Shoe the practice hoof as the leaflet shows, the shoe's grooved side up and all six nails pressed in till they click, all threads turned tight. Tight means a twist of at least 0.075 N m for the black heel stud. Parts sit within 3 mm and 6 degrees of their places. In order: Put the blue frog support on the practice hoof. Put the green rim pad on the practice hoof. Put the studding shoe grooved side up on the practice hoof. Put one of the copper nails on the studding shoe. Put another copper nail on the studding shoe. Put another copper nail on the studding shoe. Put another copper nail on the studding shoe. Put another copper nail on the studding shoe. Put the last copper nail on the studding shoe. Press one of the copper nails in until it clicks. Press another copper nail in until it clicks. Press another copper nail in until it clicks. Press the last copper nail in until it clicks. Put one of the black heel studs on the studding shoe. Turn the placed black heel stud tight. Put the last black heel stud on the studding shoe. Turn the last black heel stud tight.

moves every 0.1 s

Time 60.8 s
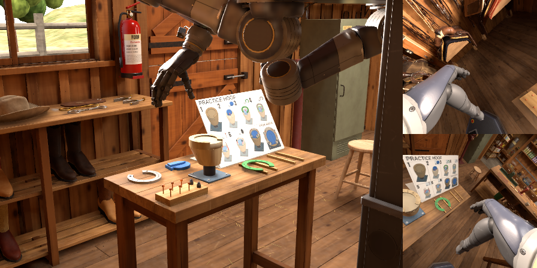C515 R556553617495600503548500588096t515488623i521606624m504606625r487607622l472604602e552543526 L482558556501600506582496557096t515512623i521394624m504394625r487393622l472396602e473484502

R501500499 L501499499
Lm500502500
Li498500500m500519499r500511501l500502501
R502499500 Li496500500m500544485r500542494l502524507
Li495500500m502556462r502564467l506554496
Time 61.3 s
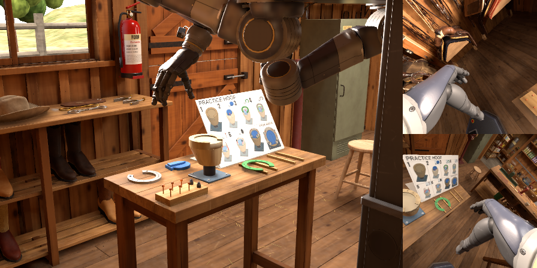C515 R556553617495600502548500588096t515488623i521606624m504606625r487607622l472604602e552543526 L482558556501600506582496557086t515512623i518395624m504427618r487422620l473410608e473484502

Lm502542456r503552448l507562468
Li498500500m502518468r502525456l504538454
Lm501504486l502512463
Lm500501494r500500495l500499483
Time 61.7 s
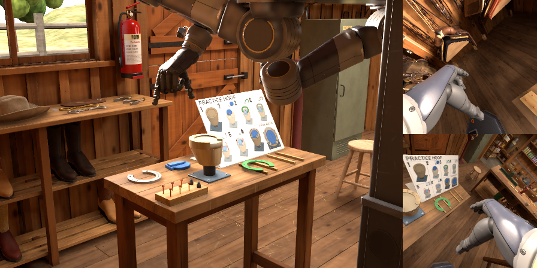C515 R556553617495600502548500588096t515488623i521606624m504606625r487607622l472604602e552543526 L482558556501600506582496557072t515512623i516395624m506456578r490461571l478461563e473484502

Lm500500496r500499495l501500494
R503503503501495500500 Lm500500497r500500498l500500498
R505507509503487499500 Lr500500498
R508511515505479498500 Lr500500498
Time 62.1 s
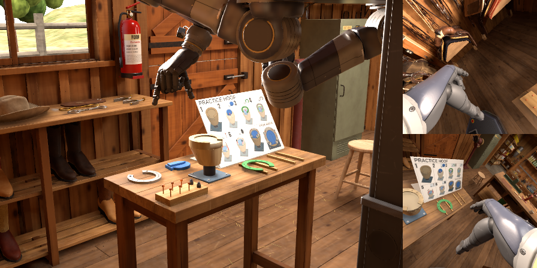C515 R557555620496600505536497593096t515488623i521606624m504606625r487607622l472604602e553545526 L481558556501600506582496557072t515512623i516394624m506456575r490461568l478461560e473484502

R510514517506473497500 Lr500500498
R510514515506469497500 Lr500499499
R509512511507468497500
R509510506507468497500e510516508
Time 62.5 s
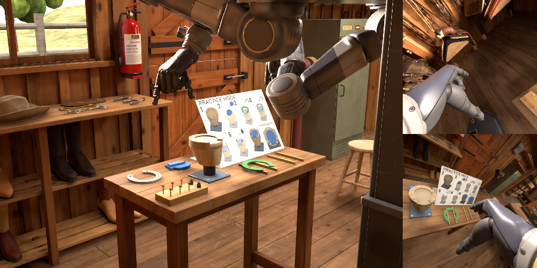C515 R560561626497599513489487598096t515488623i521606624m504606625r487607622l472604602e557553529 L482558556501600506582496557072t515512623i516394624m506456575r490460566l478461560e473484502

R508508501507468497500e510515510
R506506495507468497500e511516511
R505503489507468497500
R504500483507468497500
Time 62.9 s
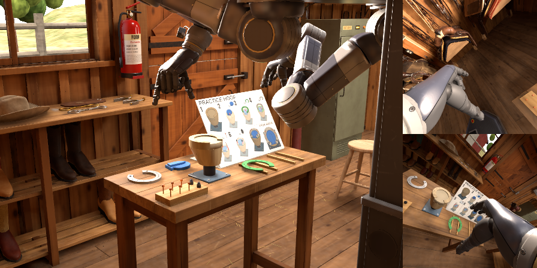C515 R563563624493597521443479579096t515488623i521606624m504606625r487607622l472604602e562560533 L482558556501600506582496557072t515512623i516394624m506456575r490460567l478461560e473484502

R503498478507468497500
R502495471507467497500e508508511
R501492464506467496500e505505510
R500492468505474497500e504503508
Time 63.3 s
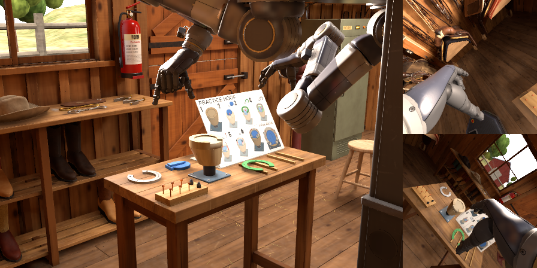C515 R563561611487595527412476541096t515488623i521606624m504606625r487607622l472604602e566564538 L482558556501600506582496557072t515512623i516394624m506456575r490460567l478461560e473484502

R500495478503484499500e502502505
R500496483501489499500e500500503
R500493488502492499500e510508508
R501491491503493500500e543533519
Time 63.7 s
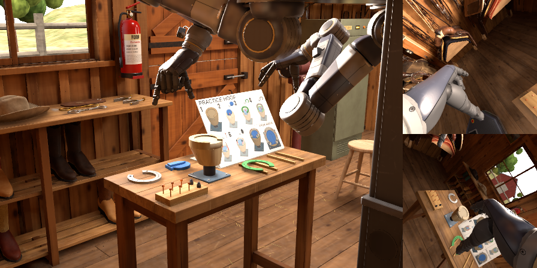C515 R563558605483594530406476525096t515488623i521606624m504606625r487607622l472604602e569566540 L481558556501600506582496557072t515512623i516394624m506456575r490460567l478461560e473484502

R501496486501491499500e564542524
R501500482500490499500e560531519 L503499500
R500498480501489500500e551520517
R499495478501488499500e545512518
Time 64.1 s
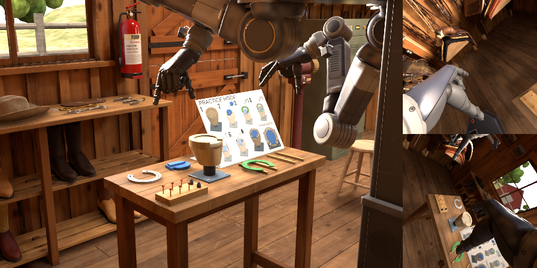C515 R563557597481594529403478509096t515488623i521606624m504606625r487607622l472604602e594581550 L482558556501600506582496557072t515512623i516394624m506456575r490460567l478461560e473484502

R499497484500491499500e528505512
R499499493e510502503
hold
hold
hold
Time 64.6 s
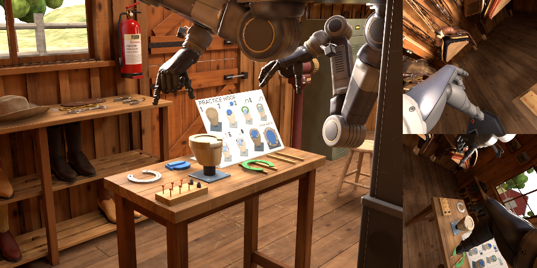C515 R562556594480594527402478503096t515488623i521606624m504606625r487607622l472604602e601582553 L482558556501600506582496557072t515512623i516394624m506456575r490460567l478461560e473484502

hold
R502499499
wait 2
R501499499
L501500499
L503502500501500498500
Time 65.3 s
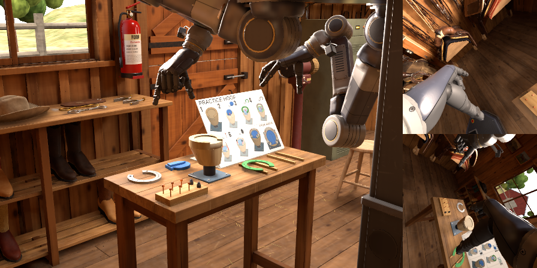C515 R563556594480594527402478503096t515488623i521606624m504606625r487607622l472604602e601582553 L482558556501600506582496557072t515512623i516394624m506456575r490460567l478461560e473484502

L507506500501501495500
L511509500502501493500e498504499
L515512502503501490500e497504498
L520513503504501487500e496506497
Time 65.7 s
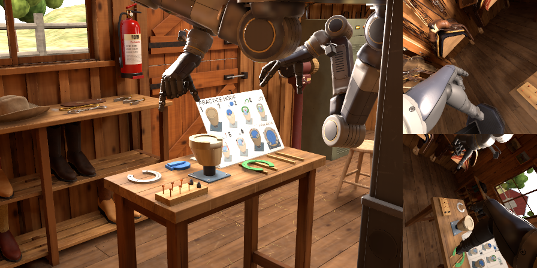C515 R563556594480594527402478503096t515488623i521606624m504606625r487607622l472604602e601582553 L487562557512599509582485556072t515512623i516394624m506456575r490460567l478461560e472486501

L524515504505500484500e495508496
L528515505506500482500e494510495
L531513506507500480500e493511493
L533511508509499479500e493511492
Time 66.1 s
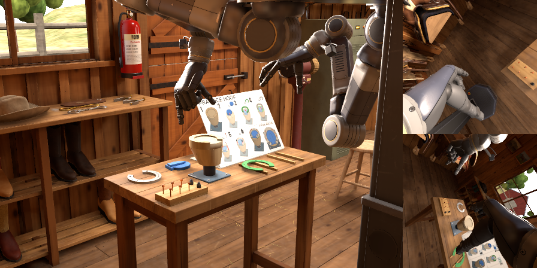C515 R563556594480594527402478503096t515488623i521606624m504606625r487607622l472604602e601582553 L500569560538591518574459553072t515512623i516394624m506456575r490460567l478461560e469490498

L533509510510498479500e492513491
L532506513512497479500e492514490
L530502516514496479500e492513488
L528498518515495479500e492514487
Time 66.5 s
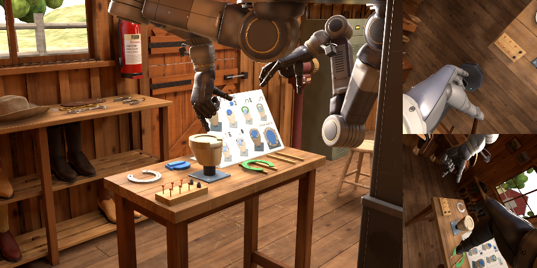C515 R563556594480594527402478503096t515488623i521606624m504606625r487607622l472604602e601582553 L515571568563569535553429545072t515512623i516394624m506456575r490460567l478461560e466495494

Re504500500 L525493520516493478500e492515486
L522488523518491478500e492514484
L518482524519489479500e493515484
L512477525520487479500e493518483
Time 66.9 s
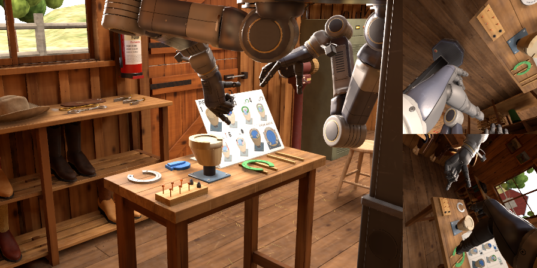C515 R563556594480594527402478503096t515488623i521606624m504606625r487607622l472604602e602582553 L525564579573534559521406527072t515512623i516394624m506456575r490460567l478461560e463501488

L504471526520484478500e494520483
L497466524519480475500e494522479
L490463520511473466500e496526478
L488464511498471455500e497527479
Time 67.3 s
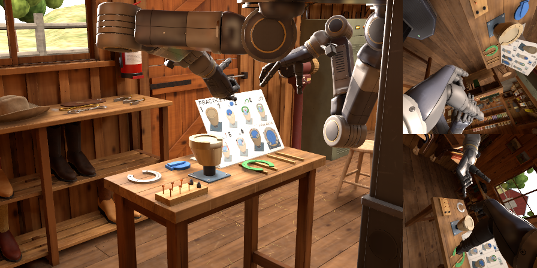C515 R563556594480594527402478503096t515488623i521606624m504606625r487607622l472604602e602582553 L522548591553488584476403501072t515512623i516394624m506456575r490460567l478461560e461510479

L489469504488474447500e499528481
L488473500484477444500e500529480
L485475498483480443500e502530480
L483478496484483442500e504530481
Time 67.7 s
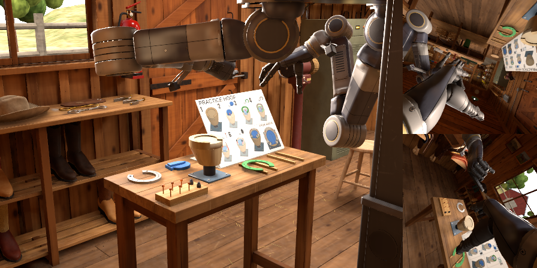C515 R563556594480594527402478503096t515488623i521606624m504606625r487607622l472604602e602582553 L514535593503484599411454495072t515512623i516394624m506456575r490460567l478461560e461521470

L481480495485485441500e506530482
L481481494485488442500
L481481495487489446500
L483480498491488458500
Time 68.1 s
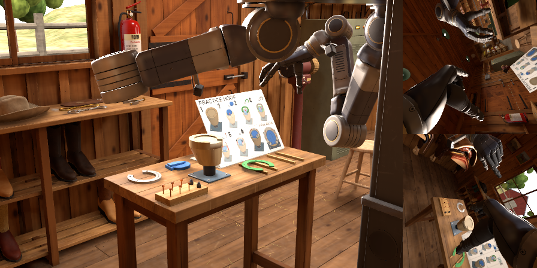C515 R563556594480594527402478503096t515488623i521606624m504606625r487607622l472604602e602582553 L504528590480515597410537476072t515512623i516394624m506456575r490460567l478461560e464532462

L487482503494486477500
L495487505493487493500e501507512
L501494503491489501500e501505515
L504501498488492503500e501504514
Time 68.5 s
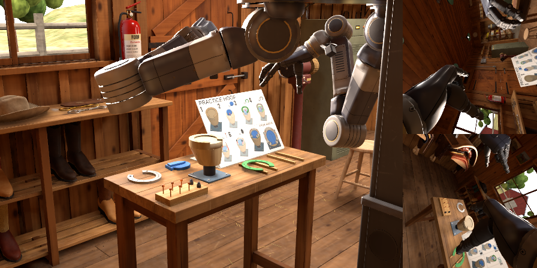C515 R563556594480594527402478503096t515488623i521606624m504606625r487607622l472604602e602582553 L499523592466531589426549455072t515512623i516394624m506456575r490460567l478461560e465536466

L500507494486493502500e501503510
L490516489483492499500e501503504
L479524484480491494500e501503496
L474528480479491491500e501502491
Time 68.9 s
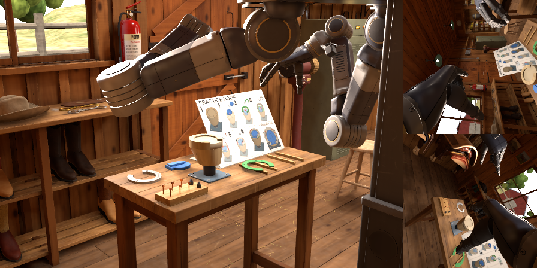C515 R563556594480594527402478503096t515488623i521606624m504606625r487607622l472604602e602582553 L495531587458553574434537435072t515512623i516394624m506456575r490460567l478461560e465538467

L477528477479493490500e502503491
L484525475480495490500e502504492
L491521474482497491500e502503493
L495518475483499492500e501502493
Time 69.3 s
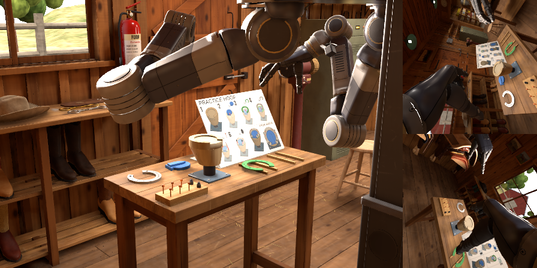C515 R562556594480594527402478503096t515488623i521606624m504606625r487607622l472604602e602582553 L487544575464578551444525421072t515512623i516394624m506456575r490460567l478461560e466540462

L499514476485501492500e501501495
L501511478488501493500e501501495
L502508480490501494500e501501496
L502505482491502495500e501501498
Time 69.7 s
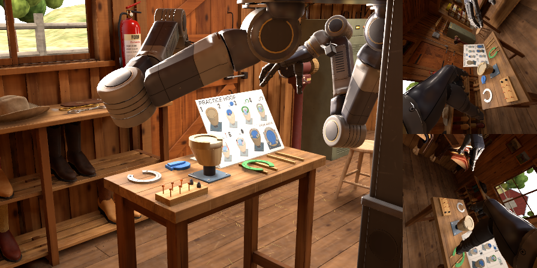C515 R563556594480594527402478503096t515488623i521606624m504606625r487607622l472604602e602582554 L487550564474590535445516418072t515512623i516394624m506456575r490460567l478461560e467541459

L503504486493502496500e501501498
L503503489495502497500e501500499
L503501493497501498500
L502500496498501499500
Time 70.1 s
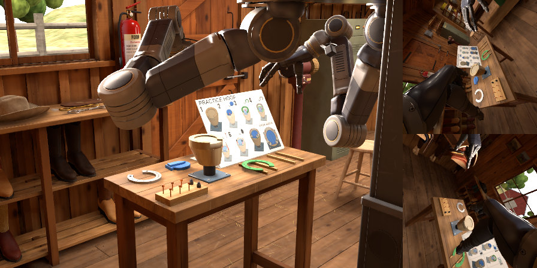C515 R563556594480594527402478503096t515488623i521606624m504606625r487607622l472604602e602582553 L488551559480594528444512418072t515512623i516394624m506456575r490460567l478461560e467541458

hold
hold
hold
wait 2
L502499499
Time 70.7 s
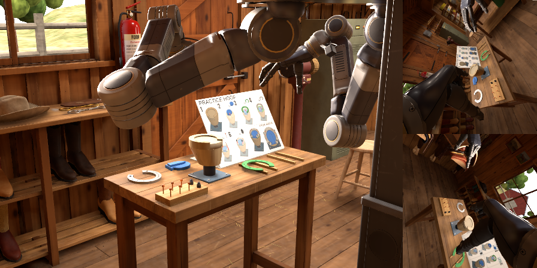C515 R563556594480594527402478503096t515488623i521606624m504606625r487607622l472604602e602582553 L489551559480594527443512419072t515512623i516394624m506456575r490460567l478461560e467541458

hold
hold
hold
B503498501
B510493502
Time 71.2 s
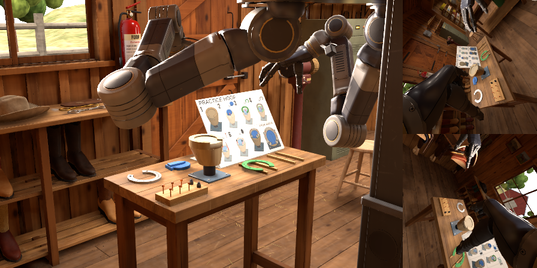C515 R562556594480594527402478503096t515488623i521606624m504606625r487607622l472604602e602582554 L489551559480594528443512419072t515512623i516394624m506456575r490460567l478461560e467541459

B519487504
B527482506
L502501506 B534478508
B540473509
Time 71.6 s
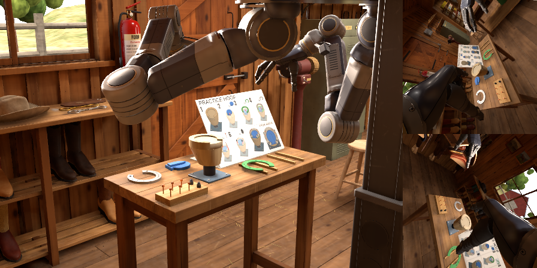C515 R560556607479594527402478502096t515488623i521606624m504606625r487607622l472604602e600582567 L487551570480594527445512418072t515512623i516394624m506456575r490460567l478461560e467541470

B546470510
B550467511
B553465512
B554464512
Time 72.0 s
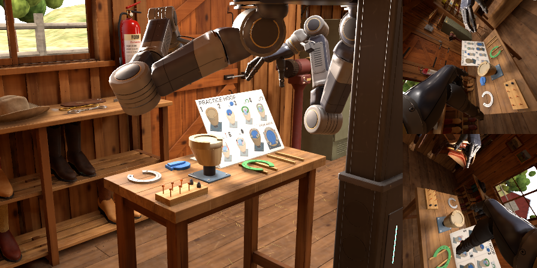C515 R554556633479594526402478498096t515488623i521606624m504606625r487607622l472604602e595582594 L482551594479594526447512416072t515512623i516394624m506456575r490460567l478461560e466541492

B555464512
B554465512
B552466512
B548468511
